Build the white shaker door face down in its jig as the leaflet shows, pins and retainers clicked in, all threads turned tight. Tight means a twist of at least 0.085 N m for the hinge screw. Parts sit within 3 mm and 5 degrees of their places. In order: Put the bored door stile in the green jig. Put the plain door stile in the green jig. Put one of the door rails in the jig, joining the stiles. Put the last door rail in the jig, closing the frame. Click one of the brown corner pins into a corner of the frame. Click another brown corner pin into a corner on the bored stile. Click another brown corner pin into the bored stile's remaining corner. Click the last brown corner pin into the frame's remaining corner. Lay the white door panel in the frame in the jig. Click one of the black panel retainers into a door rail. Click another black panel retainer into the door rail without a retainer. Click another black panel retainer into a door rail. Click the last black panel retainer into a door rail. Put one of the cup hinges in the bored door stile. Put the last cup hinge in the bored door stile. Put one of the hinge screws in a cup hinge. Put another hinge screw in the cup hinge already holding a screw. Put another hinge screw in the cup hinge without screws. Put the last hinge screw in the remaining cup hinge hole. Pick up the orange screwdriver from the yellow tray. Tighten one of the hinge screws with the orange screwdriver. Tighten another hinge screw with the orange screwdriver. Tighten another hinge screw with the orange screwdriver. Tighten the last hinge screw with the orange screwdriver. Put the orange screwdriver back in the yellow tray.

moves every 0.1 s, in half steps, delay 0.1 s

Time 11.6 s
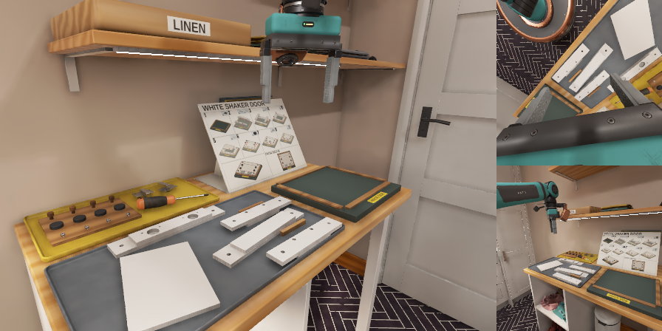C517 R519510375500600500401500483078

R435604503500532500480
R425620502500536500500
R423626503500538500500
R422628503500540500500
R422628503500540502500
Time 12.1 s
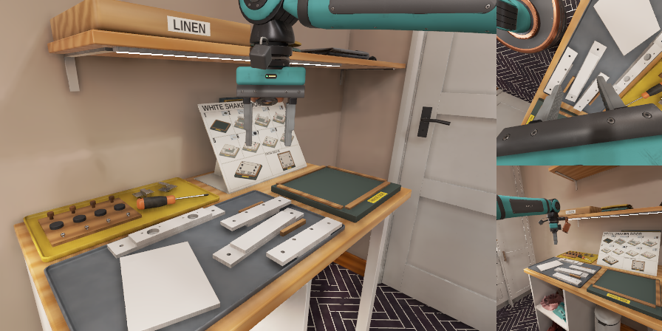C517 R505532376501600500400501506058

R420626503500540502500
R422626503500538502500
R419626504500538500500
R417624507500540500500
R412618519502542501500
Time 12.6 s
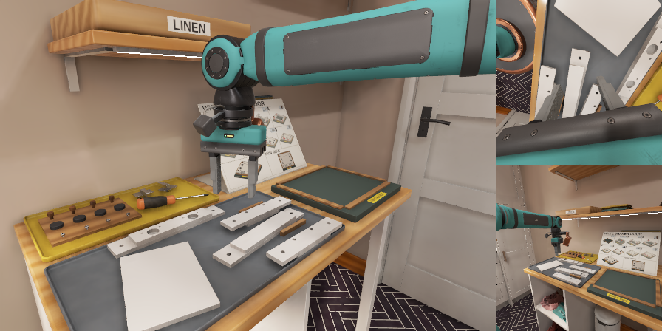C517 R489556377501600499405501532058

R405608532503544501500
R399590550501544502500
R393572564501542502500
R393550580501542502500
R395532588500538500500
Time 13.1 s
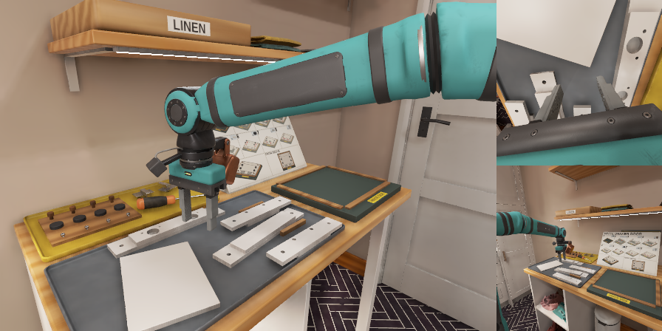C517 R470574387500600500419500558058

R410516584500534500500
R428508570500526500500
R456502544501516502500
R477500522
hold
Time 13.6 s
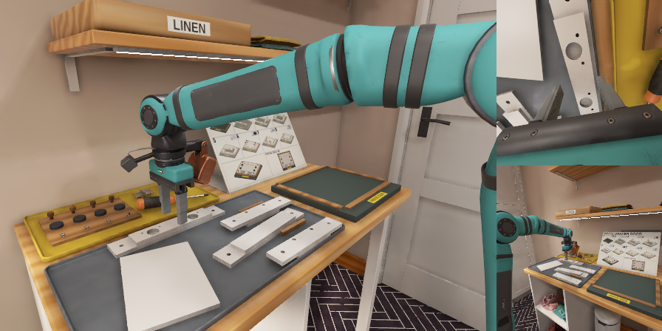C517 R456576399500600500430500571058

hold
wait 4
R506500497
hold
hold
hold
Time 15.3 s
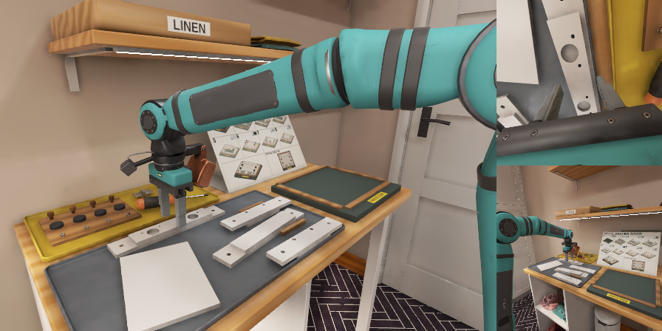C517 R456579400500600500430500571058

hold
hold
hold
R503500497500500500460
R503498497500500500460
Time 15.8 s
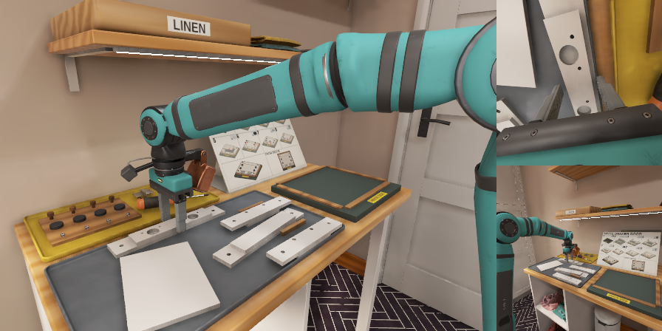C517 R456581400500600500430500571052

R503498497500500500460
R501498499500500500490
R501500499500500500490
R501500499500500500490
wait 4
R503488500
R506476500
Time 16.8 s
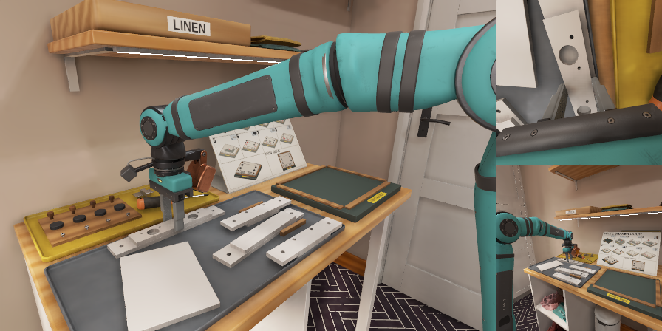C517 R456581399500600500430500571041

R518462507
R540454514
R574454528
R603456541
R626468549
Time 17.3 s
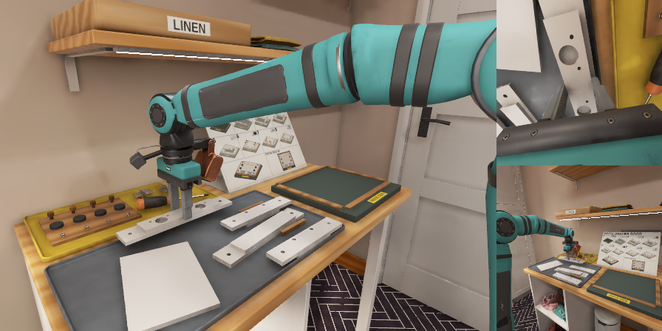C517 R464573403500600500430500571041

R636480553
R640488554
R642494556
R642498556
R643500555
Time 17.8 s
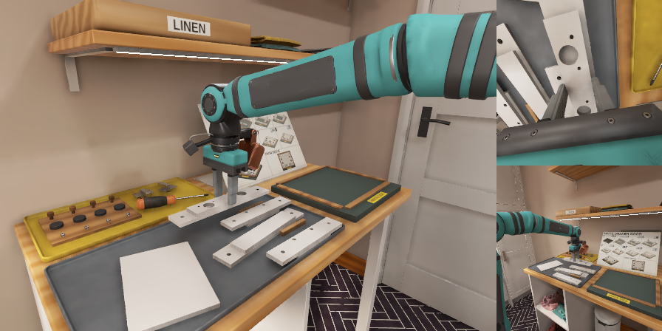C517 R491571414500600500430500571041

R643500554
R645500556
R643500557
R642500556
R642498556
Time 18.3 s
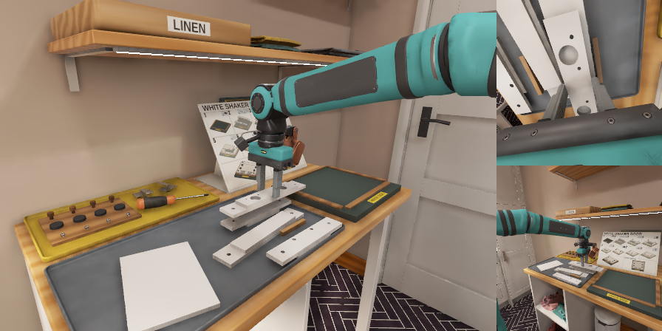C517 R518571425499600500430500571041

R642500556
R642500556
R642500556
R643500557
R643500557
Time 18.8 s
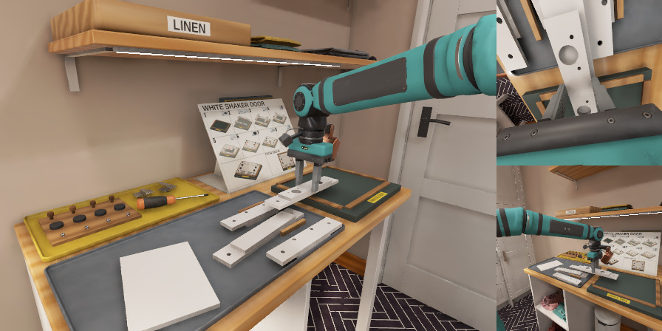C517 R545571436499600500430500571041

R643500557
R642500556
R642502556
R637506555
R619512547
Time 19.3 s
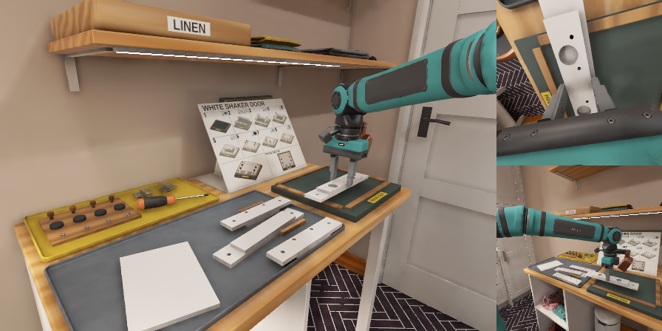C517 R572571447499600500430500571041

R594516536
R560514522
hold
hold
hold
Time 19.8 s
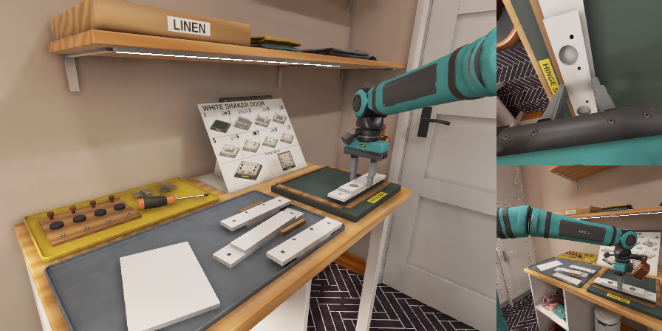C517 R584573452500600500430500571041

R500500500
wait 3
R499500499
hold
hold
R499510499501500499500
R499520499503500497500
R497522497
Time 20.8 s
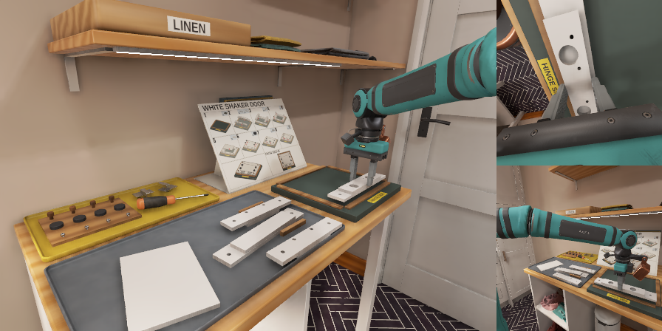C517 R584574452501600500430500571041

R497514494503500497500
R497506494
hold
R499504496499500501500
R500506497497500503500
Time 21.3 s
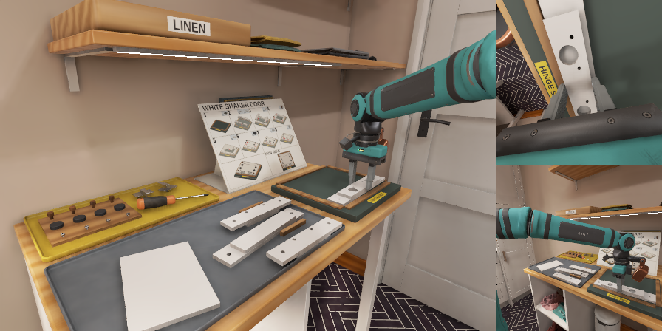C517 R584576452502600502430500571041

R503506497
R504504496497500503500
R504502496
R503502497
R501504499
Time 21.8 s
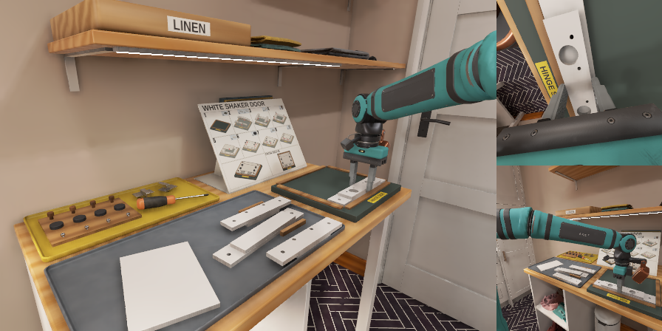C517 R584577451500600500430500571041

R501506499
hold
hold
hold
R500504497500500500512
hold
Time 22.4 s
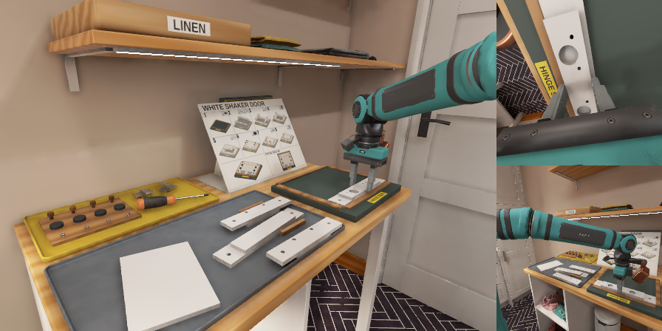C517 R584577451500600500430500571041

hold
hold
R500500500
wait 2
R500488497
R497478494
R482470485
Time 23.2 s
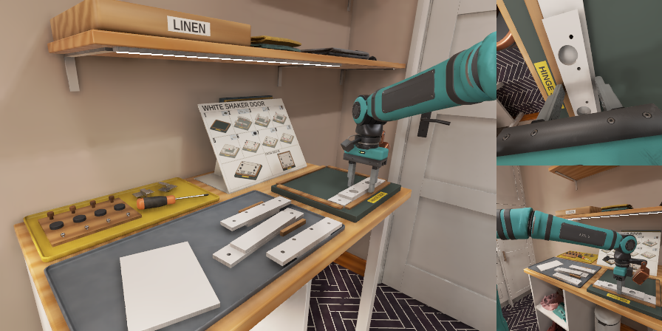C517 R584577452500600500430500571053

R462470471
R432474447500498500500
R406480427500496500505
R389488413500494500500
R381494409
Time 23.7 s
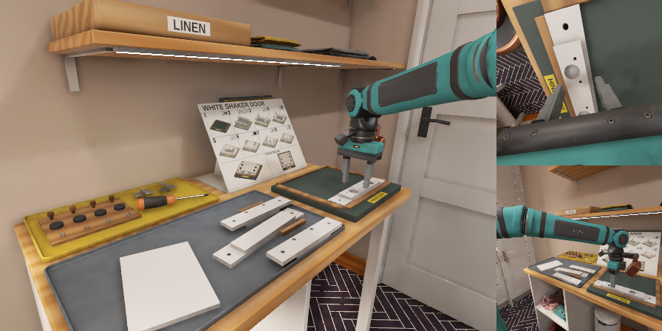C517 R574572444500600500429500570058

R379498405500496500500
R379500406500496500500
R378500407499494501500
R378502406
R377500407500494503500
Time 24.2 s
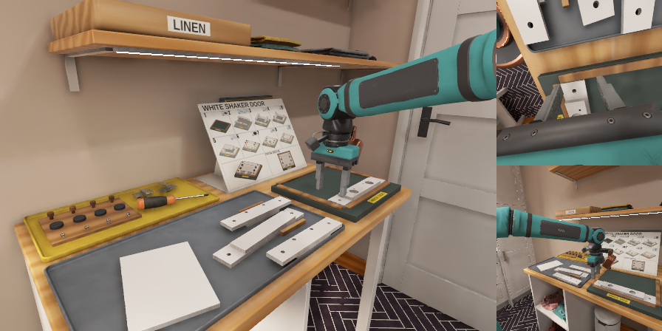C517 R551571426501600500427501568058

R378502405
R379502405500496503500
R378502405499496501500
R378508405499494501500
R381514410498494501500
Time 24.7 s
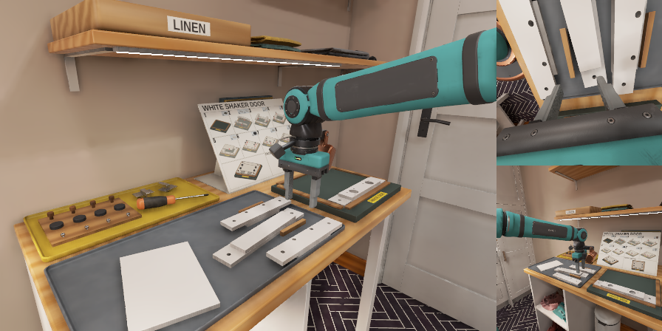C517 R527572408501600500425500566058

R398522422
R423526440
R452522462
R475514479
hold
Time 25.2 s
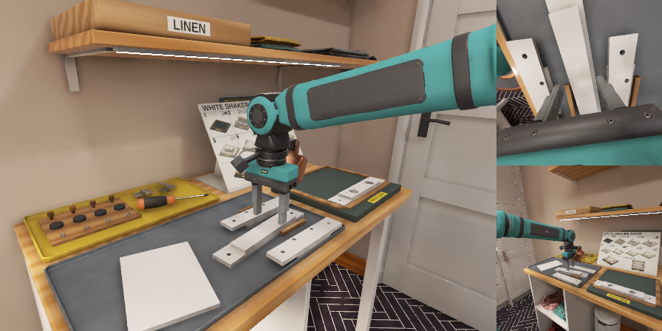C517 R510575396501600500423500564058

hold
hold
R502502499
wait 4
R503502497
hold
hold
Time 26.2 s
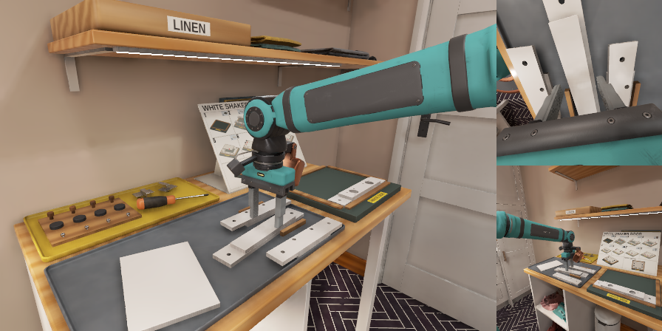C517 R510576395500600500423500564058

R502500499
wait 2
R500512500
R502522499
R502532499
R500532497
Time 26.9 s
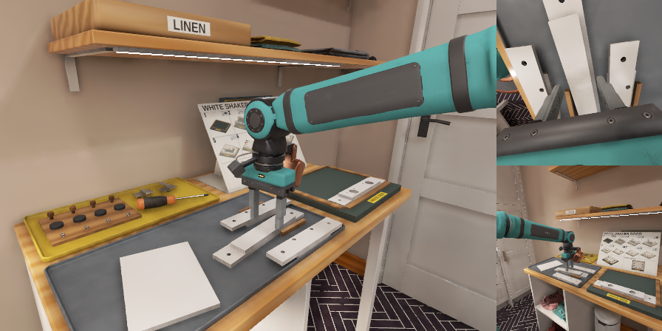C517 R510578395500600500423500564058

R500524497
hold
hold
hold
R502502499500500500460
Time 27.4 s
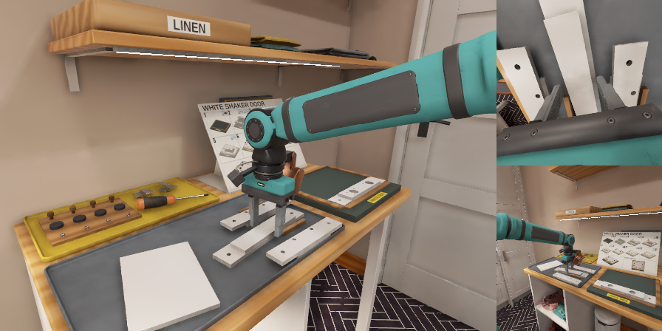C517 R510581395500600500423500564058

R502502499500500500460
R502502499500500500460
R502502499500500500490
R502502499500500500490
R500502500500500500490
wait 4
R500490497
R503478500500496500500
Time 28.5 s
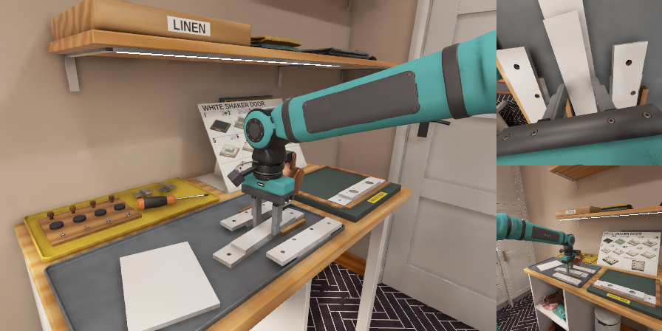C517 R510581395500600500423500564041

R509460514501482502500
R520450533501462502500
R530446558500442500500
R539450575502430499500
R543462579502420499500
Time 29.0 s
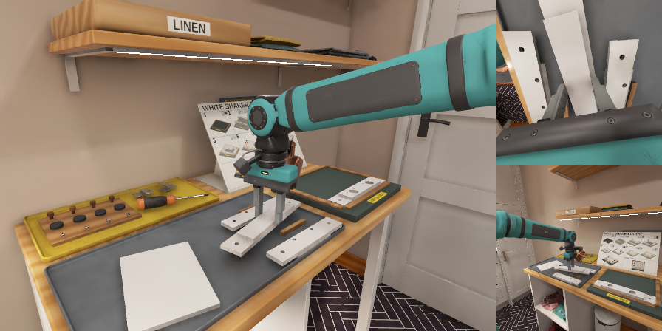C517 R512573401500600500412500547041

R541472578502416499500
R541482575500412500500
R539488575500412500500
R542492578500412500500
R544496583502412500500
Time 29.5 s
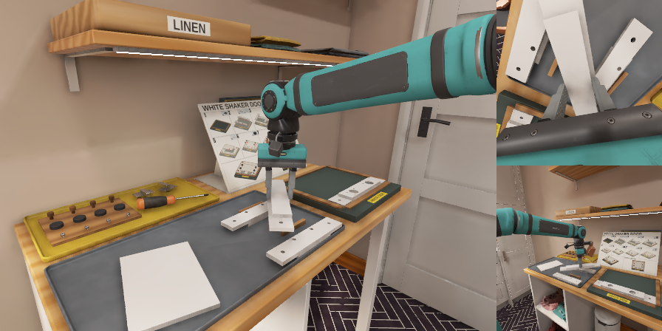C517 R520569416500600499400500492041

R546498587502412500500
R547498589502412501500
R546500589500412500500
R547500589501412498500
R547500590501412498500
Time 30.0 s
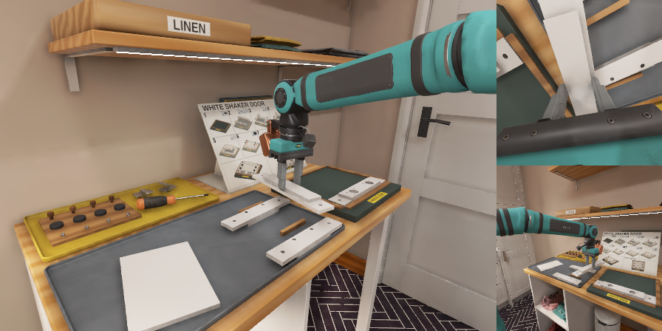C517 R529568433500600500422500438041

R549500590501412499500
R546500590500412500500
R548500591500412500500
R547502590500410500500
R547500589500410500500
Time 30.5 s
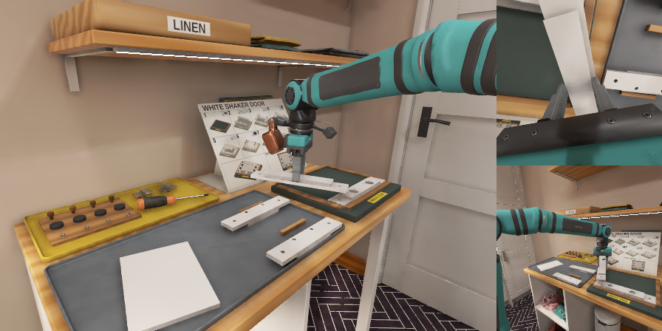C517 R538568451500600500470500405041

R546502586502412500500
R544502581502412500500
R542504578502412500500
R540504573500412500500
R538508573500418500500
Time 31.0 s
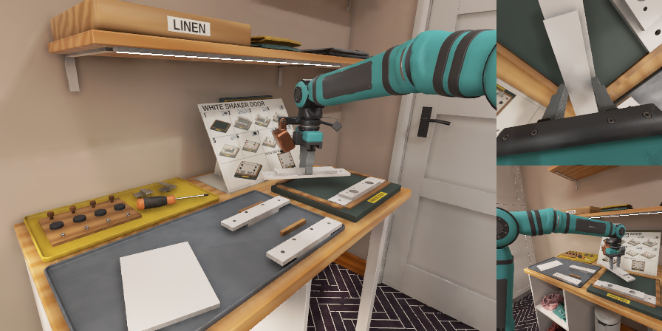C517 R546569468500600500529500404041

R537512572500426500500
R535522567500440500500
R532526561501454498500
R524524541501472498500
R513514522
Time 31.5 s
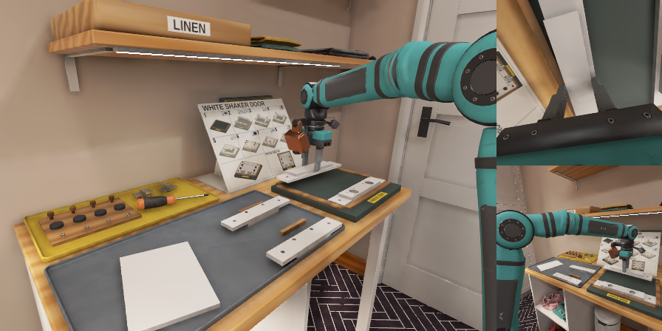C517 R553572481500600500567500426041

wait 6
R499498499
hold
hold
R500508497501500499500
R501518496503500497500
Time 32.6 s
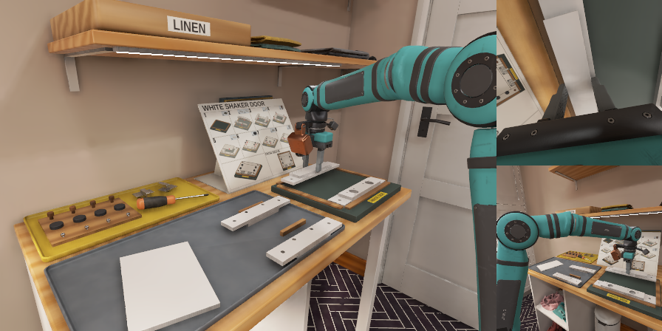C517 R554573483500600500570500429041

R497518494
R496512493
hold
R497504494
R497506497499500501500
R497508497497500503500
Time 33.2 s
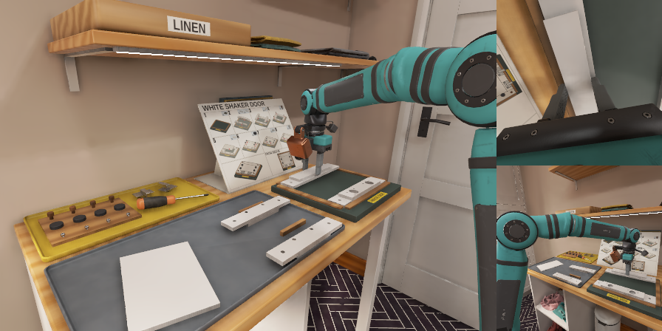C517 R554575483501600502570500429041

R497508500
R497506503
hold
hold
R500504497
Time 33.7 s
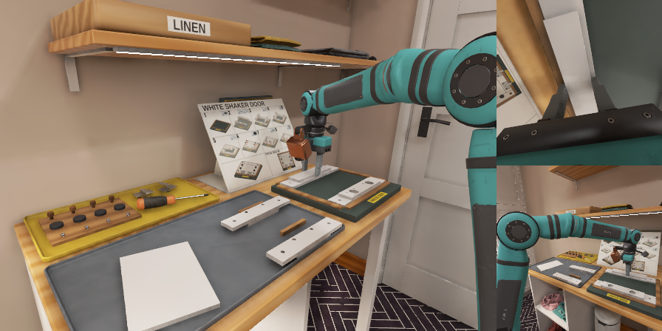C517 R553577483500600500570500429041

R500504497
hold
hold
hold
R500502497500500500512
